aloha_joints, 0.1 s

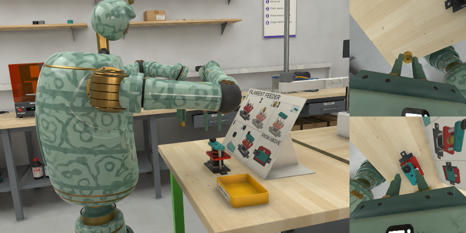R joints 89 12 -77 94 -144 128 144, 455 -6 1001, 0 -1 -100, 94 -34 0, 38. L joints 109 54 -100 125 127 -103 59, 401 220 998, 0 0 -100, -68 -74 0, 25. Torso joints 315. Base. Camera 21 -1025 1262, 26 95 -19, 96 -28 -6
[1.902, 0.948, -1.752, 2.174, 2.208, -1.797, 1.032, 0.23, 1.559, 0.210, -1.341, 1.642, -2.506, 2.235, 2.520, 0.34, 0.315, 0.000, 0.000, 0.000]

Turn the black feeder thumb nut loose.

[1.903, 0.948, -1.752, 2.174, 2.209, -1.797, 1.032, 0.01, 1.505, 0.214, -1.354, 1.652, -2.527, 2.185, 2.524, 0.35, 0.315, 0.000, 0.000, 0.000]
